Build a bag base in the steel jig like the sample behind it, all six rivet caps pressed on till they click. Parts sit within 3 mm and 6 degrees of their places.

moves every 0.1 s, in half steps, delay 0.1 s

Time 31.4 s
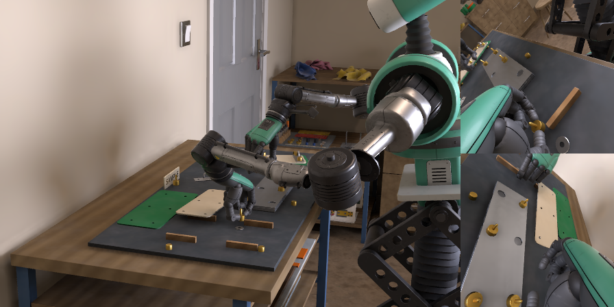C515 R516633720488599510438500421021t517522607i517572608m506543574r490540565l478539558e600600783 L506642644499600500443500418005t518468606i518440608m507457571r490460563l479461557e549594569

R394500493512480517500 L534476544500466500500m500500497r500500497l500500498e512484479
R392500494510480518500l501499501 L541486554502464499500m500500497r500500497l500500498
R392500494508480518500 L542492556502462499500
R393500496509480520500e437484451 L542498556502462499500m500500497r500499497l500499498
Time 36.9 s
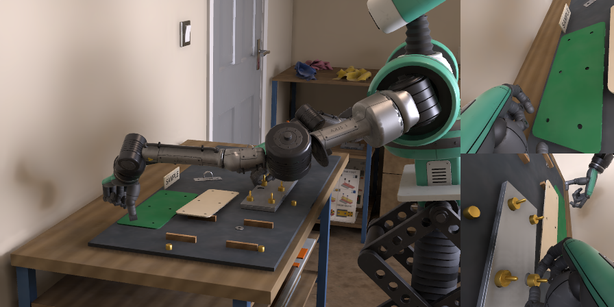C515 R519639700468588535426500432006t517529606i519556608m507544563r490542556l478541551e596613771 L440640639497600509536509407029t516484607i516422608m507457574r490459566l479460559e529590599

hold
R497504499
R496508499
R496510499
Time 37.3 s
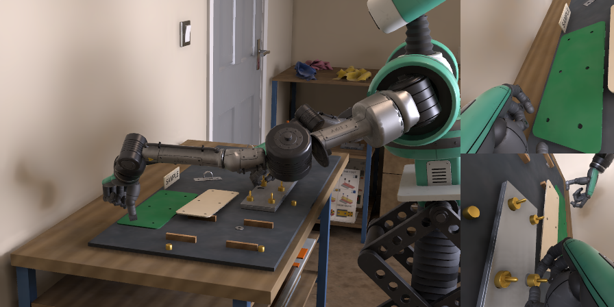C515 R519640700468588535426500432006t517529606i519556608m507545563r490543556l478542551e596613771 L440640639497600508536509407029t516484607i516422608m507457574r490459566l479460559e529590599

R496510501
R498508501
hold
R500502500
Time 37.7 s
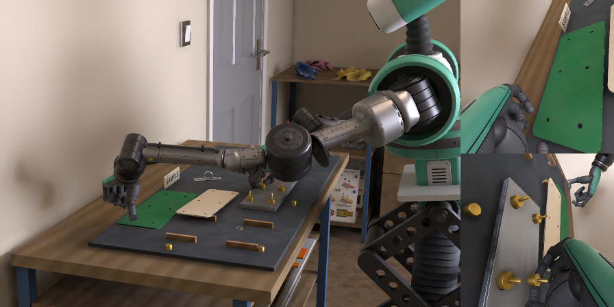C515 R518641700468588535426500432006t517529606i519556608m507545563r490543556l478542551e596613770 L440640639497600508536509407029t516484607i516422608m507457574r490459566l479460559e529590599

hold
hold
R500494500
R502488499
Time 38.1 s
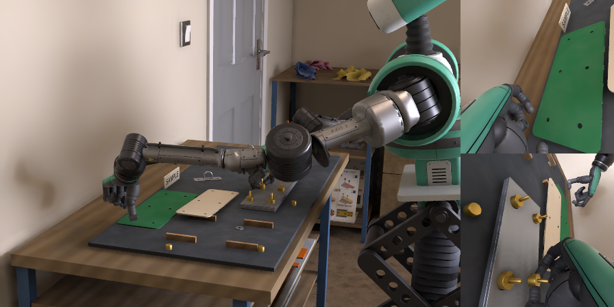C515 R518641700468588535426500432006t517529606i519556608m507545563r490543556l478542551e596613770 L440640639497600508536509407029t516484607i516422608m507457574r490459566l479460559e529590599

R500484500
R500486500
hold
hold
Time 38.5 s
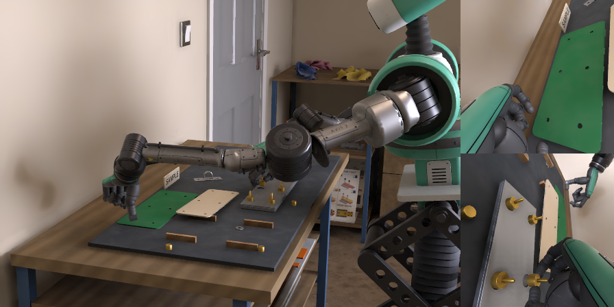C515 R518639700468588535426500432006t517529606i519556608m507545563r490543556l478542551e595613770 L440640639497600508536509407029t516484607i516422608m507457574r490459566l479460559e529590599

hold
R500504500
R500510500
R498512501
R498512501
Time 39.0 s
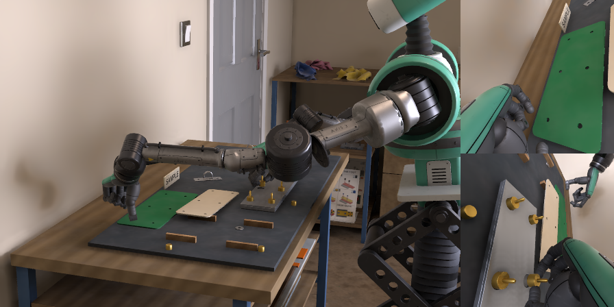C515 R518640700468588535426500432006t517529606i519556608m507545563r490543556l478542551e595613770 L440640639497600508536509407029t516484607i516422608m507457574r490459566l479460559e529590599

R498508501
hold
hold
hold
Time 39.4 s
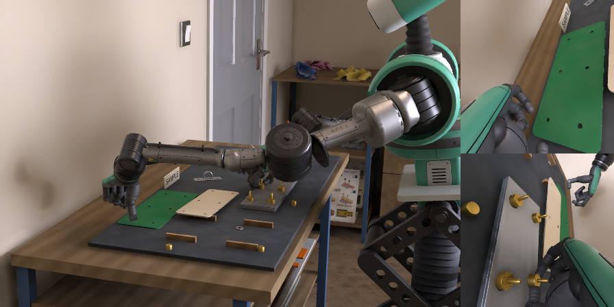C515 R517642700468588535426500432006t517529606i519556608m507545563r490543556l478542551e596613770 L440640639497600508536509407029t516484607i516422608m507457574r490459566l479460559e529590599

R502502499t500501499i501496498
Rt501500500i500499500
Rt500499500i500501500
Rt500498500i500501500
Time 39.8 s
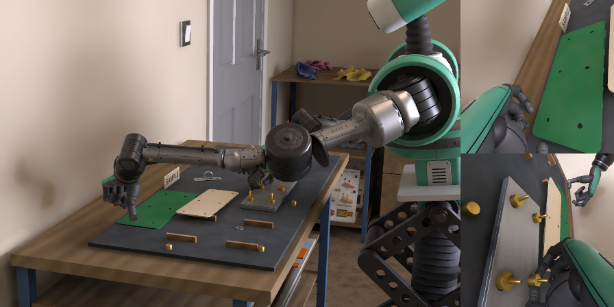C515 R517642700468588535426500432007t517529606i519557608m507545563r490543556l478542551e596613770 L440640639497600508536509407029t516484607i516422608m507457574r490459566l479460559e529590599

R500500500t500497500i500502500
R500496500t500497500i500503499
R500482500t499492501i498514499m500499504r500500503l500500502
R494470500t498488503i497519499m500499506r500499504l500499503
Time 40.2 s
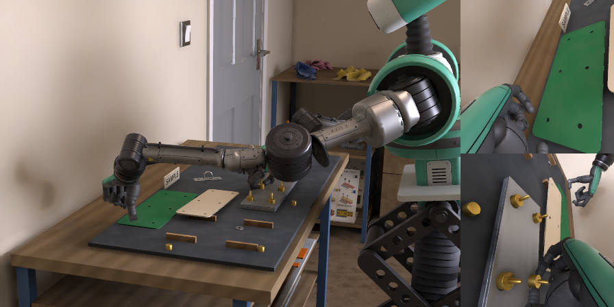C515 R518642700468588535426500432011t517526606i518559608m507545563r490543556l478542551e596613770 L440640639497600508536509407029t516484607i516422608m507457574r490459566l479460559e529590599

R462472500492502496500t498489505i498516500m500500507r500498507l501498506
R425480498484506491500t499494502i499508500m500500506l500499503
R402488497479508488500t500500498m500500505r500500503e447484469
R394492498479508488500t500503497r500500502l500500502
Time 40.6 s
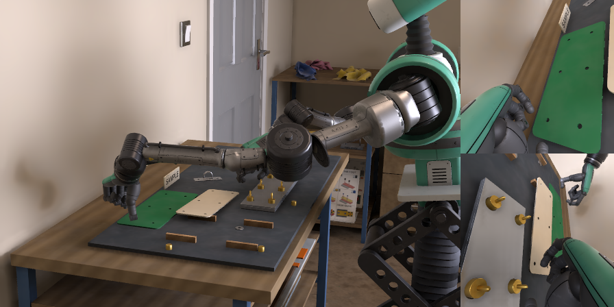C515 R508637700473592529424499435033t515513610i516578607m507544571r490541563l478540556e588611766 L440639639497600508536509407029t516484607i516422608m507457574r490459566l479460559e529590599

R392496498477508489500t501502498r500500502
R394496498478510491500
R394498498478510491500m500500501r500500502l500500502
R392498498476508491500
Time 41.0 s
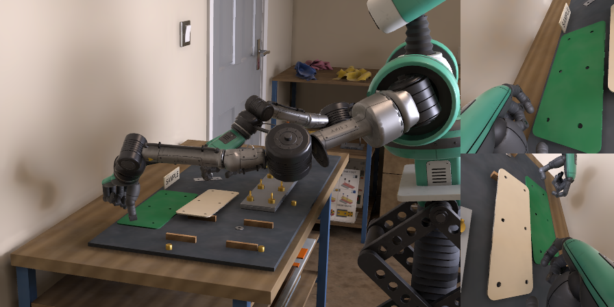C515 R488636699482597518421496439030t516516607i516578607m507544574r490541565l478540558e579608759 L440640639497600508536509407029t516484607i516422608m507457574r490459566l479460559e529590599

R390504499476508491500
R396508499478508492500l501499501
R419514498482508496500
R445518500487506498500
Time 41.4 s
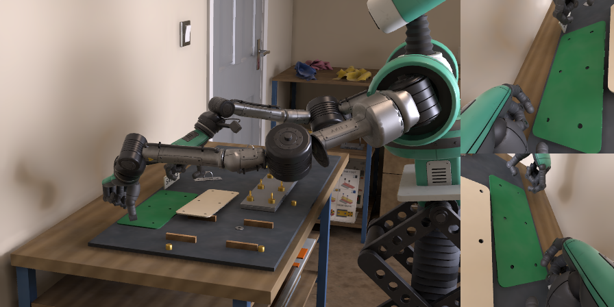C515 R464637698491600501416493445030t516516607i516578607m507543574r490541566l479539560e565598741 L440640639497600508536509407029t516484607i516422608m507457574r490459566l479460559e529590599

R473514501494504500500
R490504501498502501500
hold
R501500502
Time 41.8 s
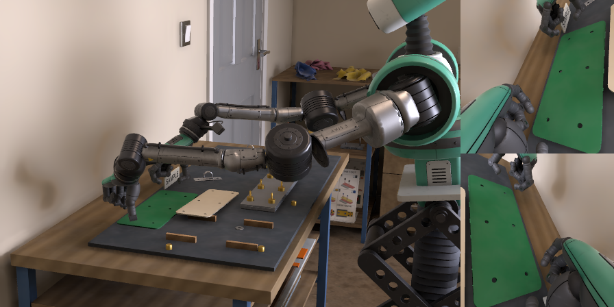C515 R459640698492600496415491448030t516516607i516578607m507543574r490541566l479539560e563596737 L440640639497600508536509407029t516484607i516422608m507457574r490459566l479460559e529590599

hold
hold
R502516499 L500514500
R501532497 L501528502498498501500
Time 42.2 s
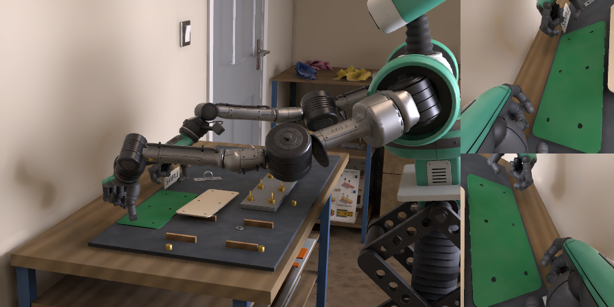C515 R459640698492600496415491448030t516516607i516578607m507543574r490541566l479539560e563596737 L440640639497600508536509407029t516484607i516422608m507457574r490459566l479460559e529590599

R501534496 L501530502
R499522496e499496496 L501522504
R497510492e496490499 L503512508
R497504492e494488496 L504504511
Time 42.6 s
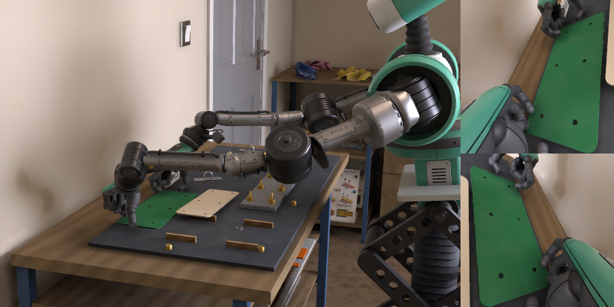C515 R459646697492600496415491448030t516516607i516578607m507543574r490541567l479539560e563597736 L440645640497600507537508408029t516484607i516422608m507457574r490459566l479460559e529592600

R496504489e496492493 L504500511
R496502489e496492493 L503500509
R497498491e496494499 L503496508t501500500
R499490492t502501499e497492505 L500488506
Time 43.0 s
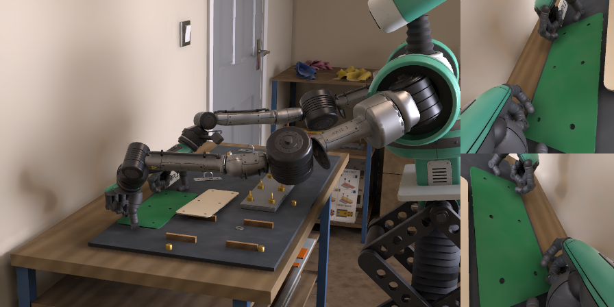C515 R458646696492600497415492448031t515515607i516578607m507543574r490541567l479539560e562595735 L441645641496600507537508408030t514484607i516422608m507457574r490459566l479460559e530593600

R500476494t502502499e497492509 L500474506
R500460494t503502499 L502460506t503499499
R501454496t503502499 L504454505t504498499
R503450495 L504452505
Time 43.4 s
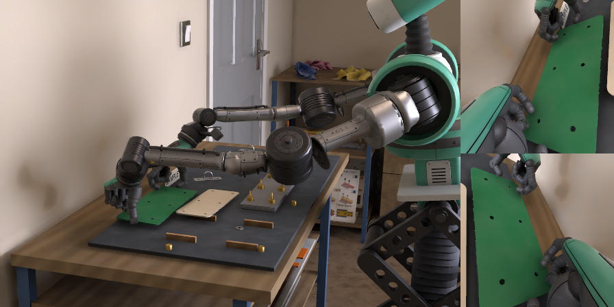C515 R458641696492600497415492448031t514515608i516578607m507543574r490541566l479539560e561593738 L441640641496600507537508407031t514485608i516422608m507457574r490459566l479460559e530591598

R512454498t504503498 L512456511t504498498
R527460504 L527464518502500499500t504498498
R552470516 L554472528t504497498e527512442
R576476525t505502498 L579476539
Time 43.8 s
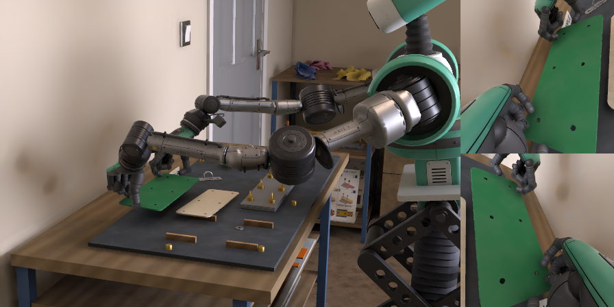C515 R460634697492600497415491448030t514516607i516578607m507543574r490541566l479539560e562593743 L443633642496600507537508407030t514485607i516422608m507457574r490459566l479460559e531591594

R588484529 L594486547t505498498
R589488531 L594490548t505498498
R588494529497498499500 L594496548
R588496529t505501498 L594498548t505498498
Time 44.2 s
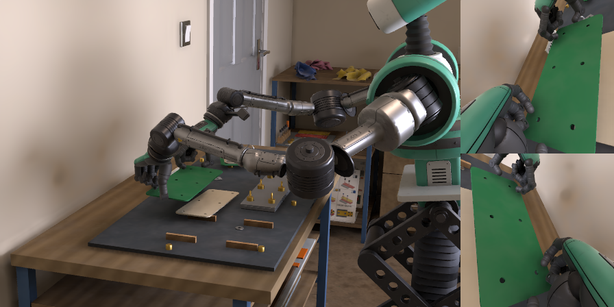C515 R477631704491600497415491448030t515516607i516578607m507543574r490541566l479539560e573599760 L459630649496600507537508407030t515484607i516422608m507457574r490459566l479460559e539594580

R590496529 L594500548
R590496529499500498500t506501498 L596498548502498499500
R590496529 L596498548t506498498
R590496529 L596498548
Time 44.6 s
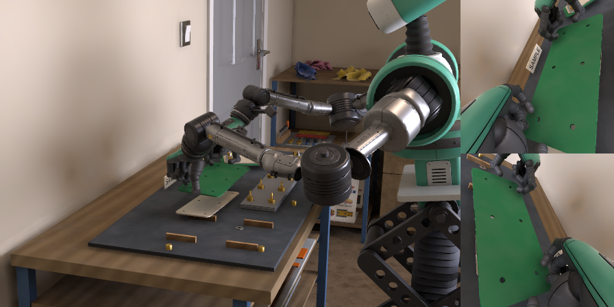C515 R495631712491600496416491447030t515516607i516578607m507543574r490541566l479539560e588603773 L478630657495600507537509408030t515484607i516422608m507457574r490459566l479460559e546594572

R590498529 L594500548
R588500529t506502498 L594500548
R588502529 L596502548e508498493
R585504526 L594506547501498497500
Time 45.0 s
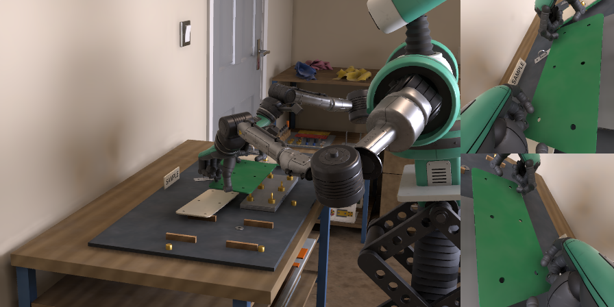C515 R516631722491600496416491447030t515516607i516578607m507543574r490541566l479539560e610600787 L498630666495600507537509408030t515484607i516422608m507457574r490459566l479460559e550593567

R568510519 L574512538
R547514509 L554516530t506497497
R523510501 L530510520
Lt507497497
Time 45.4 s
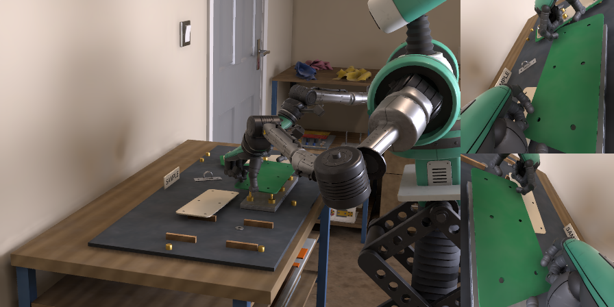C515 R528633727492600496416491447030t515516607i516578607m507543574r490541566l479539560e620596791 L511633671495600507538508408030t515484607i516422608m507457574r490459566l479460559e551594567

Rt507502497
R501494489498500501500
hold
hold
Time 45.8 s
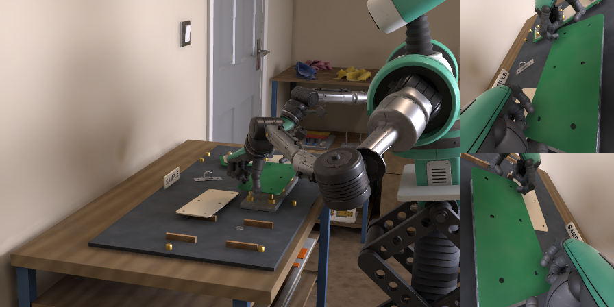C515 R529634727492600496416491446030t516516607i516578607m507543574r490541566l479539560e622595791 L512633672496600507538509408029t516484607i516422608m507457574r490459566l479460559e551594567

R500498487500500500500 L507502508
R500500487 L509506508504498499500
R500504487t506503497 L509510508
R500508487500502500500 L509510508t507498497
